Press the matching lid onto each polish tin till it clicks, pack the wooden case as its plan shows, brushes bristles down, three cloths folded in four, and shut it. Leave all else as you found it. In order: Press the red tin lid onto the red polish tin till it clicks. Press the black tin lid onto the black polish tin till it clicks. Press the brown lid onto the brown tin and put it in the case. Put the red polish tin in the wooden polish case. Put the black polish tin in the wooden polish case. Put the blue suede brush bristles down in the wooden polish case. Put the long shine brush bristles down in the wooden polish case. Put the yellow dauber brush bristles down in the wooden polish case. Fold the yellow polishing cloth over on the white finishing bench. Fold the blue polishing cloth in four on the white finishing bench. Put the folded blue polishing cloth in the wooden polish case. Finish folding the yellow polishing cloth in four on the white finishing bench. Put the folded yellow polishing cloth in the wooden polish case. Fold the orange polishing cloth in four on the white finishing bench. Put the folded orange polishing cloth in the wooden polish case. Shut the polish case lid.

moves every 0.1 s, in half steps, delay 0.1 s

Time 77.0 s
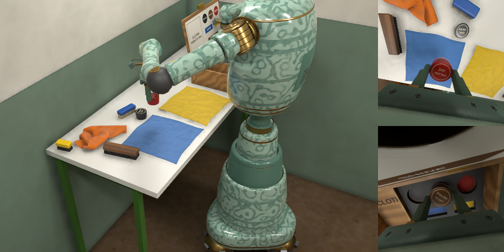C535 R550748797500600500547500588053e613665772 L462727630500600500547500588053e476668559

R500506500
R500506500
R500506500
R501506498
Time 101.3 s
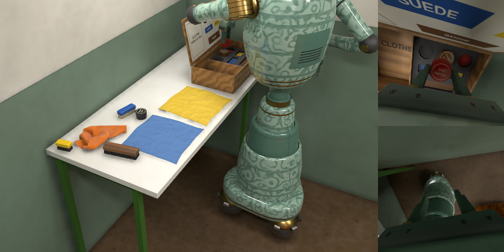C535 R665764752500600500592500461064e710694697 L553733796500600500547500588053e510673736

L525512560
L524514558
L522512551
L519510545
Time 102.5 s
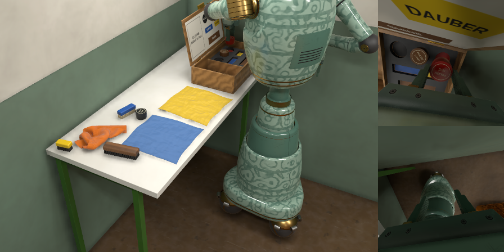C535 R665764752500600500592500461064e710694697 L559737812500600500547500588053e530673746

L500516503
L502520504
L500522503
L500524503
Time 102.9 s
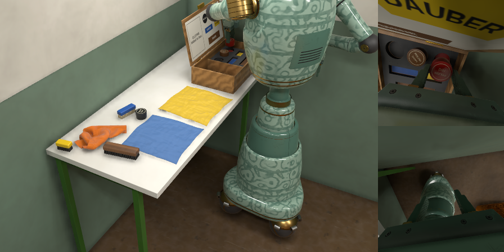C535 R665764752500600500592500461064e710694697 L559742813500600500547500588053e533675747

L500524503
L502522501
L500518500
L500512500
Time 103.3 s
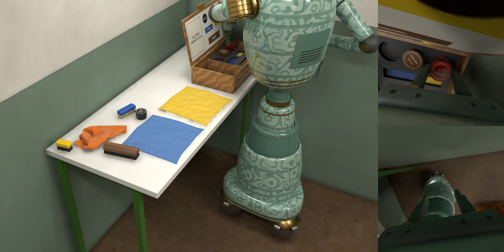C535 R665764752500600500592500461064e710694697 L560746813500600500547500588053e535676747

L500508500
hold
hold
hold
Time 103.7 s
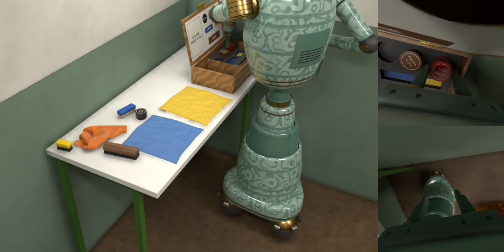C535 R665764752500600500592500461064e710694697 L560748813500600500547500588053e536677747

L498500499
L498502499
L500504500
L500506500
L501506498
L501506498
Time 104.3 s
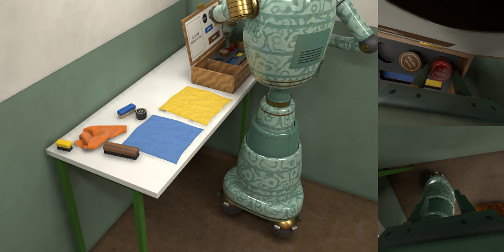C535 R665764752500600500592500461064e710694697 L559749813500600500547500588053e537677747

L501506498
L500506500
L500506500
L500506500
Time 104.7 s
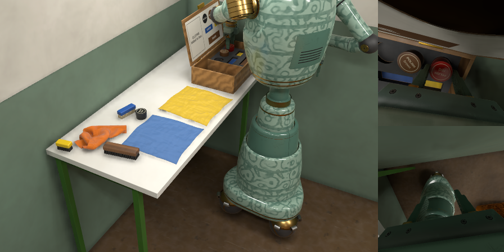C535 R665764752500600500592500461064e710694697 L560751813500600500547500588053e538678747

L500506500
L500506500
L500506500
L500498500
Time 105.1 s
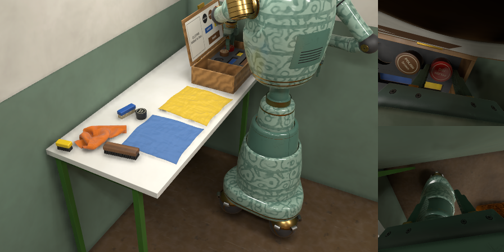C535 R665764752500600500592500461064e710694697 L560752813500600500547500588053e539678747

hold
hold
hold
hold
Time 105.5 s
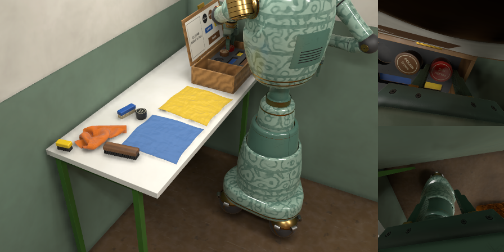C535 R665764752500600500592500461064e710694697 L560752813500600500547500588053e539678747

hold
L500500500500500500510
L498500499500500500507
hold
hold
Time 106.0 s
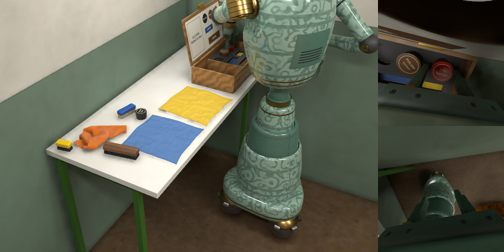C535 R665764752500600500592500461064e710694697 L559752813500600500547500588060e538678747

hold
hold
L501498498
L500488500
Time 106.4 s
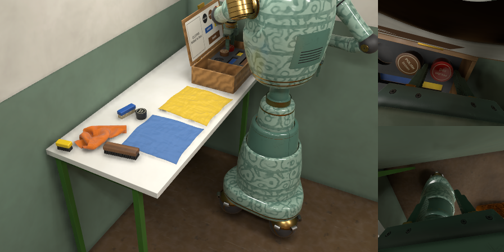C535 R665764752500600500592500461064e710694697 L560752813500600500547500588060e538678747

L500476500
L501452498
L499436492500502500503
L490438465
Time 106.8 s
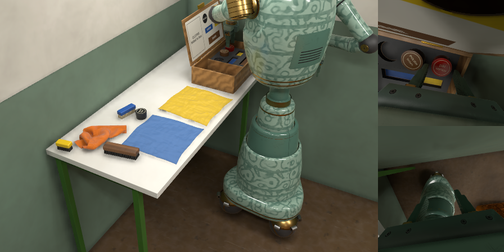C535 R665764752500600500592500461064e710694697 L560741812500600500548500588063e533676746

L479454435500500500505
L470476412
L470492403498500499503
L471500399
